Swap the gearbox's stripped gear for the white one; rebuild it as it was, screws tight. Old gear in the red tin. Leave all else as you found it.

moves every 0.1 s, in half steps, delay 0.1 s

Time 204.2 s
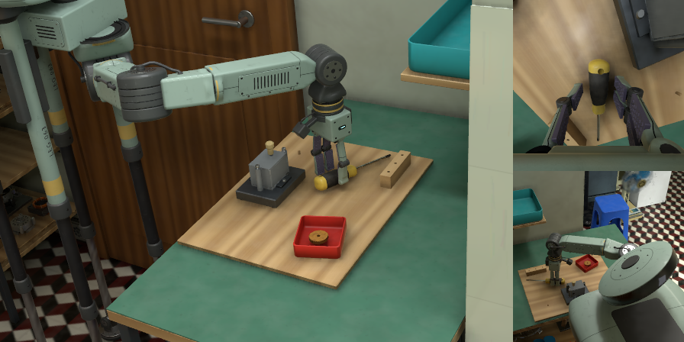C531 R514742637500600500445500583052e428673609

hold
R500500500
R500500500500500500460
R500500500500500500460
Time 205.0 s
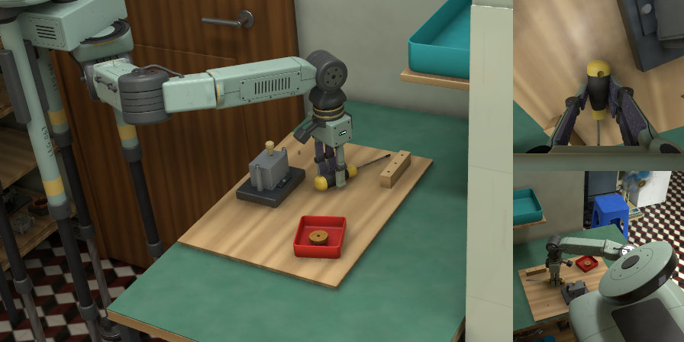C531 R514744637500600500445500583033e428674609

hold
hold
R500494500
R500484500
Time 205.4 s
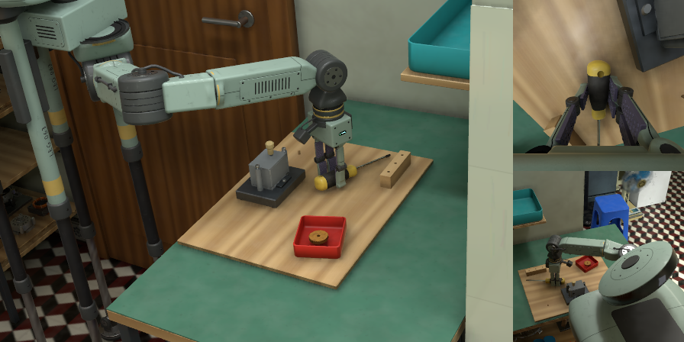C531 R514744637500600500445500583032e428674609

R500476500
R500476500
R500482500
R500490500
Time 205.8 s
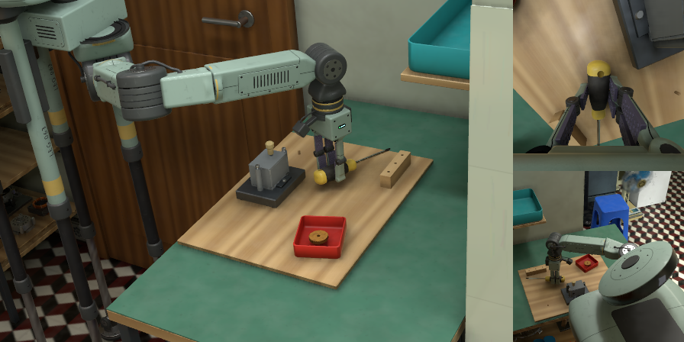C531 R514740637500600500445500583032e428672609

hold
R500500500
hold
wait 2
R496484497
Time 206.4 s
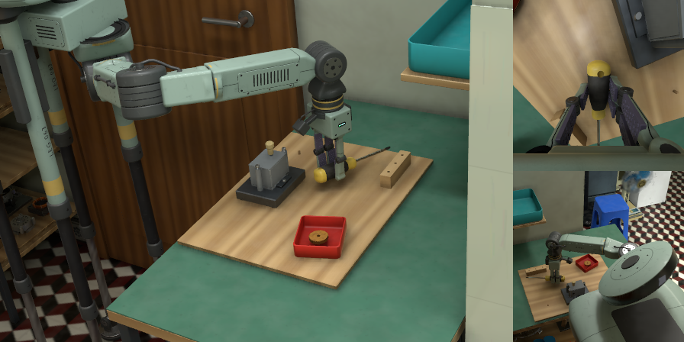C531 R514739637500600500445500583032e428671609

R491468491498498501500e491490500
R473460476495494503500
R453462457491490505500
R436472442489486509500
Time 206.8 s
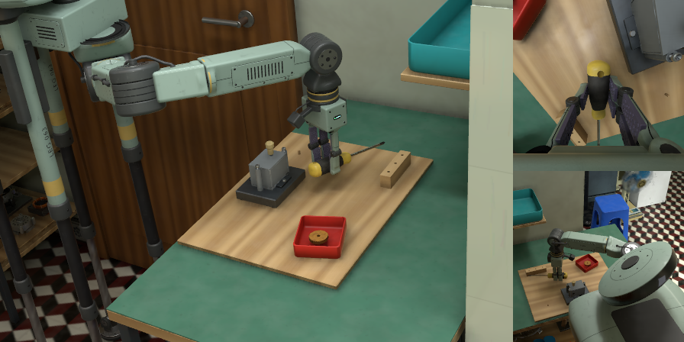C531 R510733634499600497442501582032e425669609

R425478434486484512500
R422482429486482512500
R419480428486482512500
R419482428486482512500
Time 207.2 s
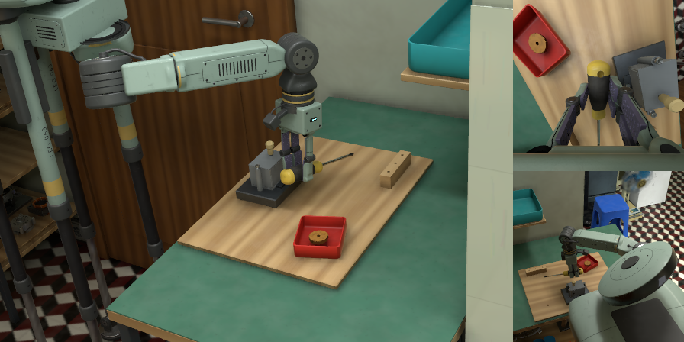C531 R494729620493599488433504574032e413663607

R419482428485484515500e436480499
R421482427487484514500e437490498
R420480426487484514500e433512491
R419480428487484514500e437514494
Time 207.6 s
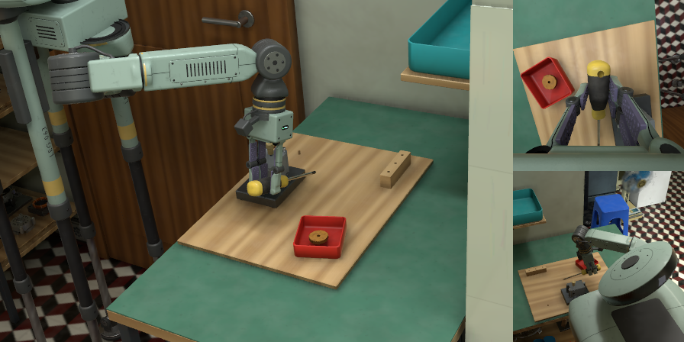C531 R478725604486596477424504564032e399660607

R420482430488484516500e439500502
R427486435488484516500
R435494445489486513500
R463516470493492508500
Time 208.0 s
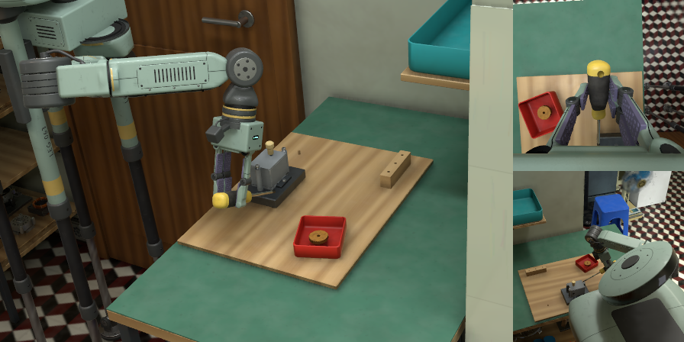C531 R462722590480592467416501555032e385660607

R490532494
R509526511
R511510517502500499500
R511488519509500495500
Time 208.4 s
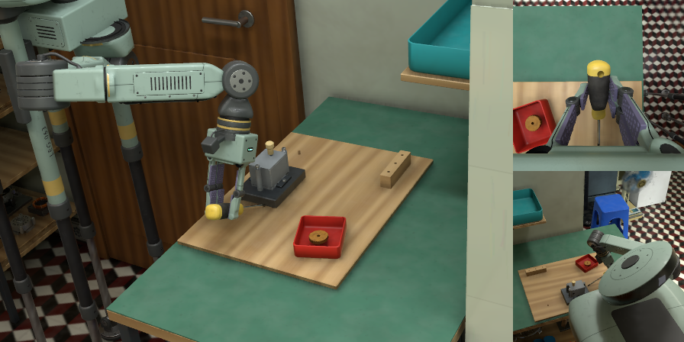C531 R459726589478591464415500553032e383661607

R513472523517500489500
R516462525525500484500
R518458529529500482500
R520456532531500483500
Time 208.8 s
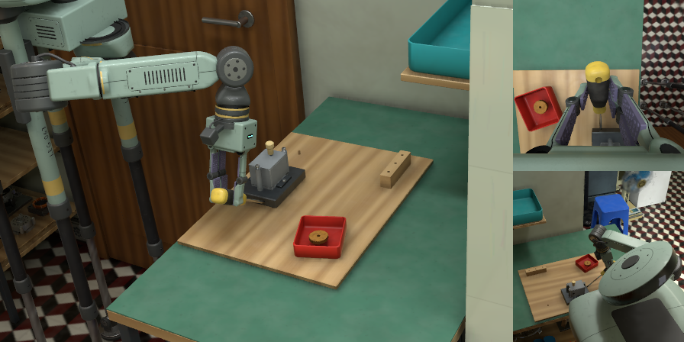C531 R462720594486596476415500553032e381662607

R521460534531500481500
R523464538532500480500
R525466541532500480500e491516496
R528470542532500480500e495516496
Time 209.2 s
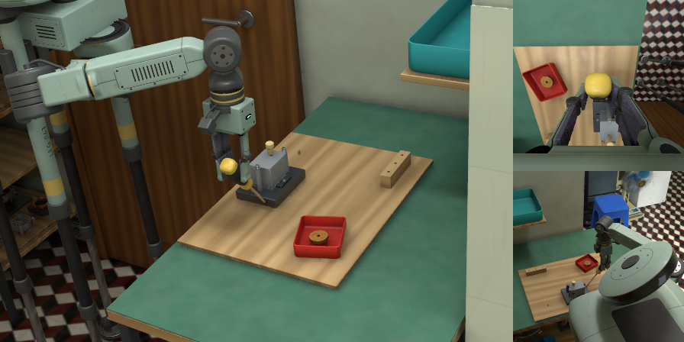C531 R466712601498600497415500553031e378665606

R528474542532500480500
R522482536527500483500
R517488527523500487500
R510494515514500492500
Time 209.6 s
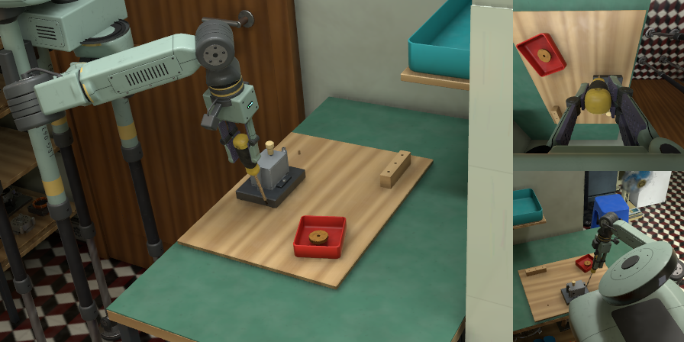C531 R471707609511598517415500553031e377668605

hold
hold
hold
R492486490
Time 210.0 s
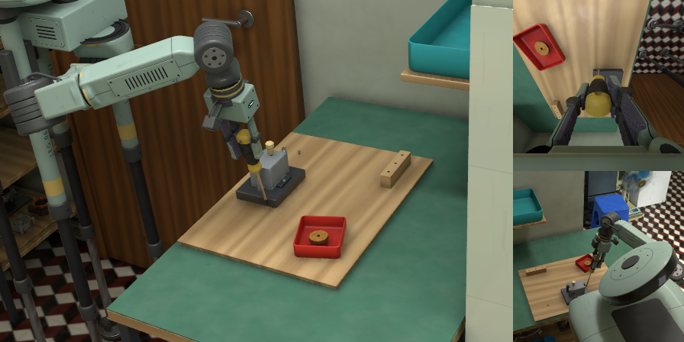C531 R472707610513597521415500553031e378670604

R487472480499498498500
R487462480496484497500
R491458489489466497500
R497448502482440496500
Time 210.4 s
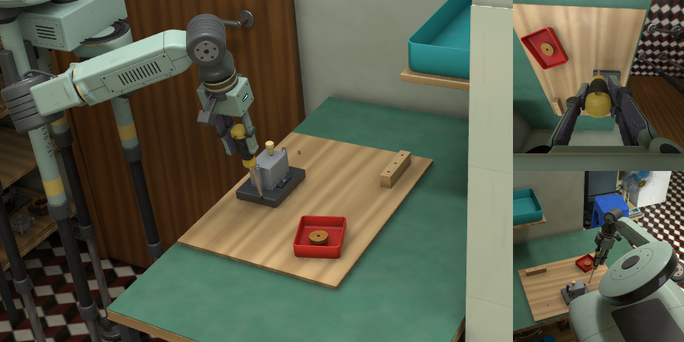C531 R470701607513597520411502546031e377669605

R501440511476418497500
R502436515477406499500
R504436516478400501500e537454514
R504444516480400502500e533458514
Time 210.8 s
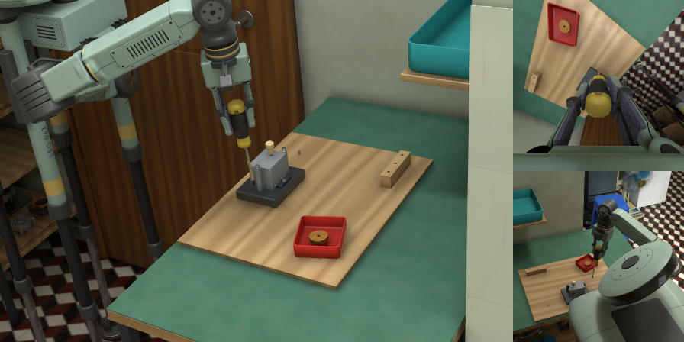C531 R470689609506599510401507488031e383665605

R503452517483398503500e527464512
R504466516489396501500e523478508
R504480516494398501500e518490504
R503490519497396499500e511494503
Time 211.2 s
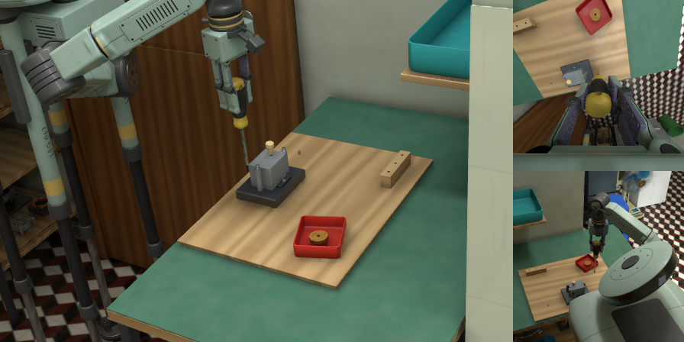C531 R471680612501600501435501424031e388657608

R503496517498396501500e509500500
R503500517500398500500e506500499
R505500518500396500500e504494503
R505500518500396500500e505496502
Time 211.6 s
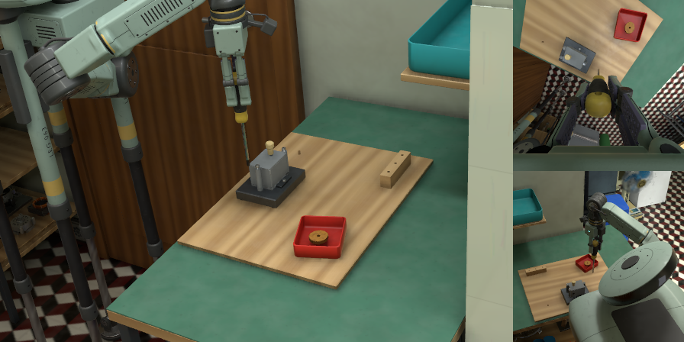C531 R472679616500600500503500400031e390657608

R503500519500396500500e507498501
R504500516500398500500e508504498
R504500516500398500500e506502499
R504500516500396500500e508504498
